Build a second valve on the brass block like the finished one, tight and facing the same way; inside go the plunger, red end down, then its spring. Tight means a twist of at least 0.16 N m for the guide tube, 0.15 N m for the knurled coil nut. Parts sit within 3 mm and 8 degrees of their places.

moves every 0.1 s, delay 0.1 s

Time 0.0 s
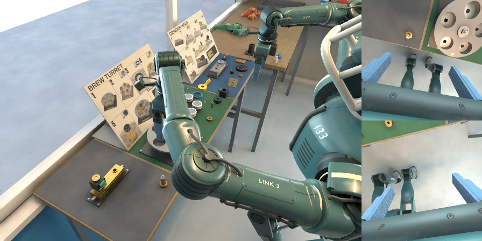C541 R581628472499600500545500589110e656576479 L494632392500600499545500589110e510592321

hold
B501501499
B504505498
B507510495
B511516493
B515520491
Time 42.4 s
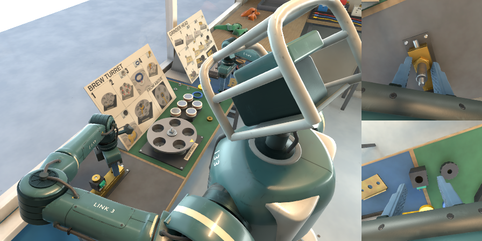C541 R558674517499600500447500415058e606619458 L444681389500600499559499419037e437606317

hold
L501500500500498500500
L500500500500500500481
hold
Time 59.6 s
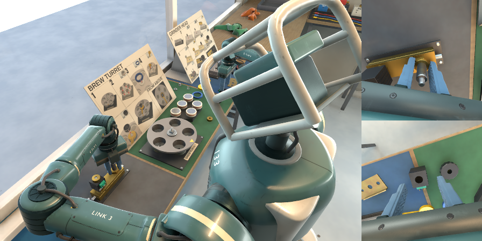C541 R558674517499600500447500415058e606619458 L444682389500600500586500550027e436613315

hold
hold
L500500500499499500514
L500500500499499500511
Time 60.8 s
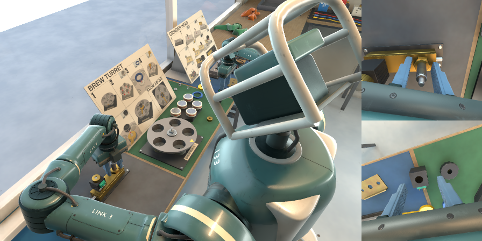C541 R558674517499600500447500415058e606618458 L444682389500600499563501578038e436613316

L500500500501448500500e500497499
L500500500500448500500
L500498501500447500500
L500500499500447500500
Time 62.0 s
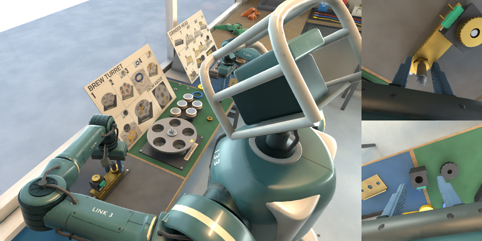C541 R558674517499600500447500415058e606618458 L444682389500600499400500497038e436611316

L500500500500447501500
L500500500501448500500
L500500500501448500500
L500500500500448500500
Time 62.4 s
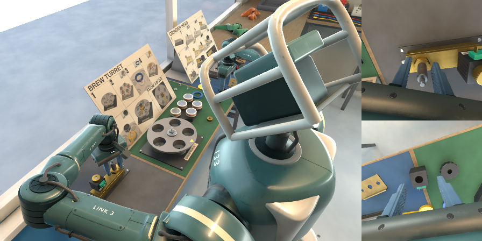C541 R558674517499600500447500415058e606619458 L444682389500600499430500428038e436609316

L500500500500451500500
L500500500500468500500
L500500500500487500500
hold
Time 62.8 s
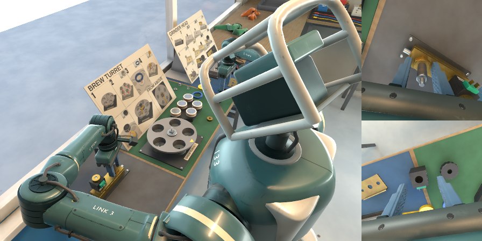C541 R558674517499600500447500415058e606619458 L444682389500600499487499401038e436609316

L500500500500500500481
hold
hold
hold
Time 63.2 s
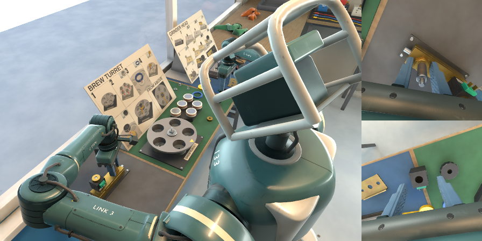C541 R558674517499600500447500415058e606619458 L444682389500600499489499401028e436609316

L500500500500504500500
L500500500500522500500
L500500500500542500500
L500500500500553500500
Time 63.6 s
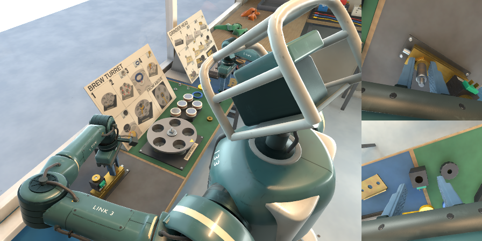C541 R558674517499600500447500415058e606619458 L444682389500600499477499403027e436609316

L500500500500554500500e500500500
L500500500500555500500
L500500500499555500500
L500500500499555500500
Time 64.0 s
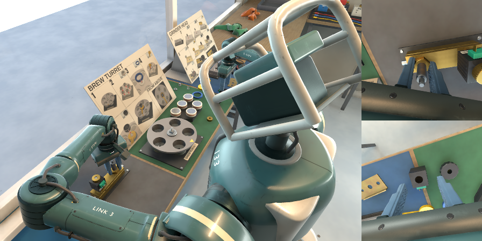C541 R558674517499600500447500415058e606619458 L444682389500600499416500446027e436610316

L500500500499555500500
L500500500499555500500
L500500500499554500500
L500500500499555500500
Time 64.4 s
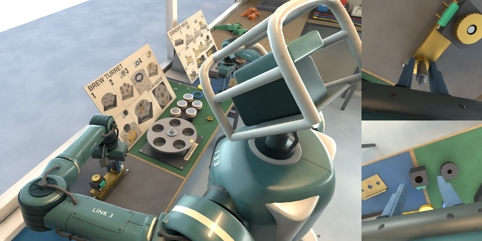C541 R558674517499600500447500415058e606619458 L444682389500600499402500522027e436611316

L500500500499554500500e500500500
L500500500499555500500
L500500500499555500500
L500500500499554500500
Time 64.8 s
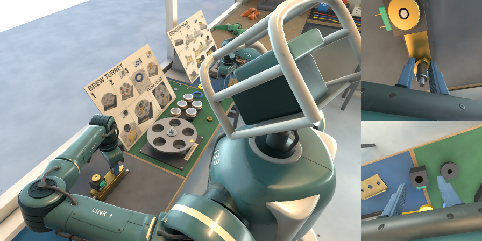C541 R558674517499600500447500415058e606618458 L444682389500600499447501585027e436612316

L500500500499554500500
L500500500499555500500
L500500500499555500500
L500500500499555500500e501497503
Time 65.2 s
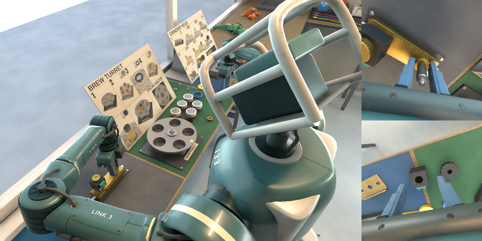C541 R558674517499600500447500415058e606618458 L444682389500600499523501597027e436613316

L500500500499553500500
L500500500499543500500
L500500500499530500500
L500500500499520500500
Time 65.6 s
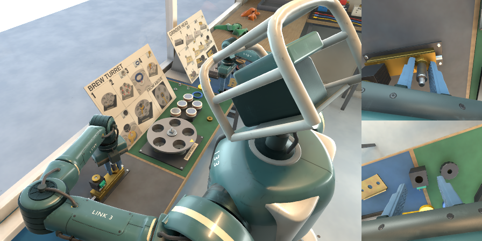C541 R558674517499600500447500415058e606619458 L444682389500600500581500558027e436613315

L500500500499513501500
L500500500499507501500
hold
hold
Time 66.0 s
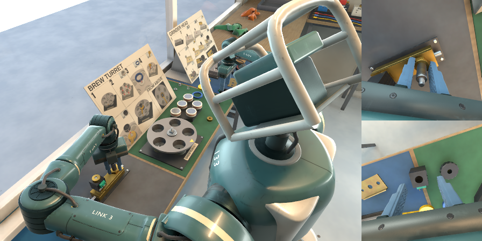C541 R558674517499600500447500415058e606619458 L444682389500600499591500541027e436613316

L500500500500501500515
L500500500500501500514
hold
hold
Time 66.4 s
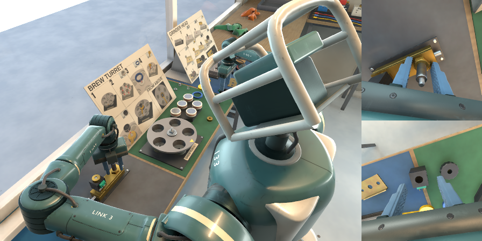C541 R558674517499600500447500415058e606619458 L444682389500600499592500540040e436613316

R500501500 L500498500
R501506502 L500489500
R502513504500501500500 L500477500
R502519504 L500463499
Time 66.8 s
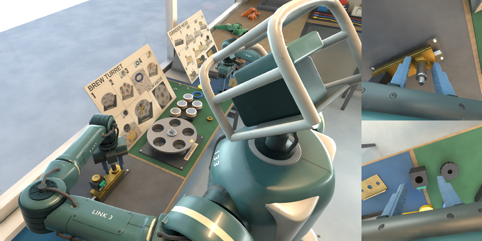C541 R558675517499600500447500415058e605619458 L444680389500600499592500540041e436612316

R501521502 L499457495
R501518501 L495463479500498500500
R500512500500500500472 L490478461500496500500
R500506499 L487487451500494500500
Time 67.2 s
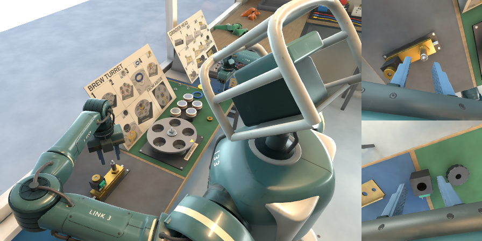C541 R559683518499600500446500416058e604621458 L443665386500600499591501541041e435605311

L486490450500494500500e497495449
L487490450499495500500e500496450
L487490450499495500500e504496451
L487490450500495500500
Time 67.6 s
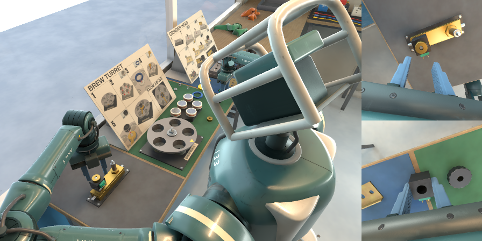C541 R559685518499600500446500416036e604621458 L437660365499600500588501548041e434603290

R500500500500500500493 L487490450500495500500
R500500500500500500504 L487490450499495500500
L487491451499495500500
L487491453499495499500
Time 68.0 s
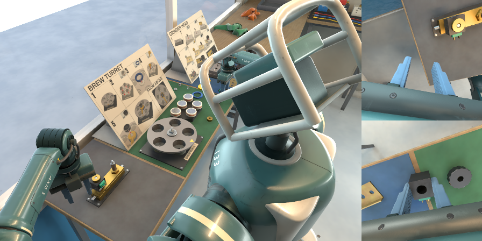C541 R559685518499600500446500416036e604622458 L432655344499600500584501554041e438604269

L488492457499495499500
L491493468500496500500
L494495478
L497498489499499500500
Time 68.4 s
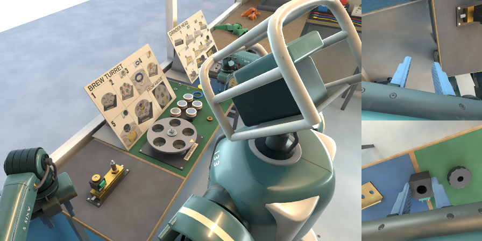C541 R559685518499600500446500416036e604622458 L427652327500600500580500560041e444607254

L499500496
hold
hold
R500487501
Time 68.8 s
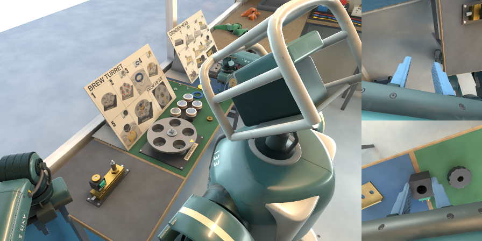C541 R559685518499600500446500416036e604622458 L426651324500600499580501561041e445608252

R499473500
R498458499500499500500
R496451495500497500500
R487455485500490500500
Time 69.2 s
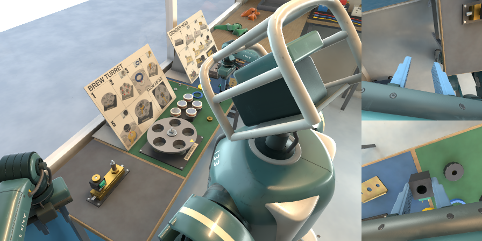C541 R559675518499600500446500416036e605619458 L426651324500600499580501561041e445608252

R477465474500481500500
R468481465500474500500
R464492460499471500500
R462498458499470500500
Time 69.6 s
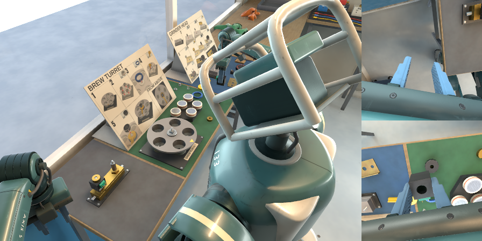C541 R550660508499600501468500405036e606616458 L426651324500600499580501561041e445608252

R462498458499470500500e490498504
R463498458500470500500e487498504
R463497458500470500500e484498505
R463498458499470500500
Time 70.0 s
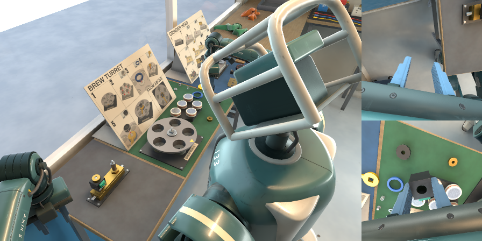C541 R534659491500600500511500401036e602616459 L426651324500600499580501561041e445607252

R462498458499470500500
R463498459499471501500
R463497459500471501500
R462497458500470500500
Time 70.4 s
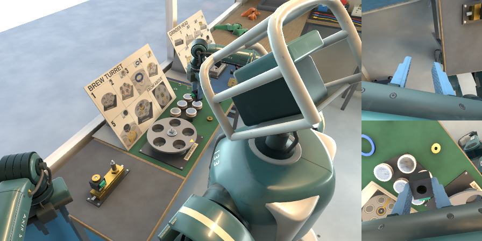C541 R519659474500600500552500415036e592616461 L426651324500600499580501561041e445607252

R462498458500470500500
R462498458499470500500e461497500
R464498459499471500500
R463497459500471501500
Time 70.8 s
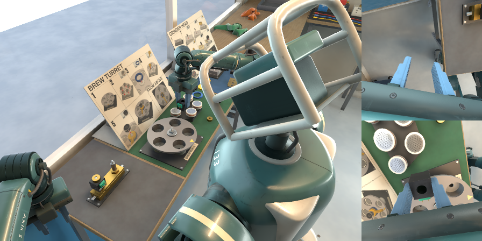C541 R503658456500600500584500445036e576616462 L426651324500600499580501561041e445607252

R463498459500470501500
R463497458500470500500
R463498459500470500500
R463498458500470500500
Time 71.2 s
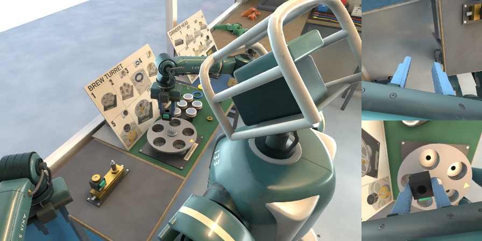C541 R487657439500600500599500485036e558616459 L426651324500600499580501561041e445607252

R463498459500470501500
R463497459500470501500
R463497459500471500500
R463497458500471500500
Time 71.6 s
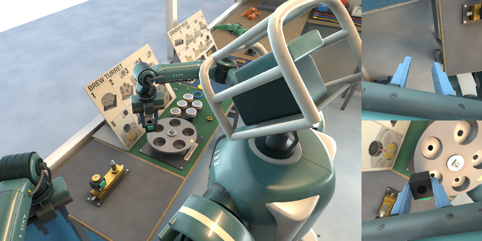C541 R472656422500600500596500529036e539615451 L426651324500600499580501561041e445607252

R463498458499470501500
R463498458499470501500
R463498459500470501500
R464499461501472501500
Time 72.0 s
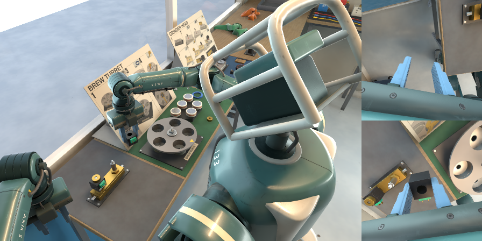C541 R456655404500600499575500567036e522613436 L426651324500600499580501561041e445607252

R468501465500475501500
R480509478500484500500
R492514491500493500500
R498512499
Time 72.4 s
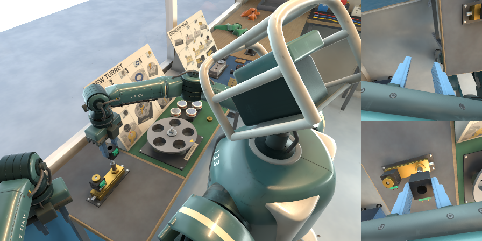C541 R443657390500600500548500588036e511612420 L426651324500600499580501561041e445607252

hold
hold
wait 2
R501501500
R501503500
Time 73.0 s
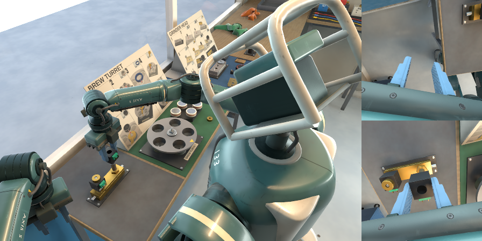C541 R443660390500600500546500589036e511613420 L426651324500600499580501561041e445607252

R501505500
R501505500
R501505500
R500506500
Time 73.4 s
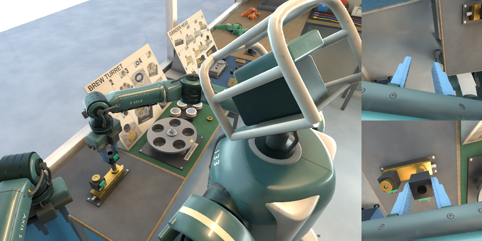C541 R443661390500600500547500589036e511614420 L426651324500600499580501561041e445607252

R500506500500499500500
R500505500
R500505500
R500505500
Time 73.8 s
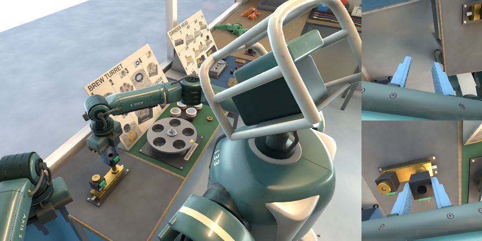C541 R443664390500600500546500589036e511616420 L426651324500600499580501561041e445607252

R500505500
R500505500
R500506500
R500506500
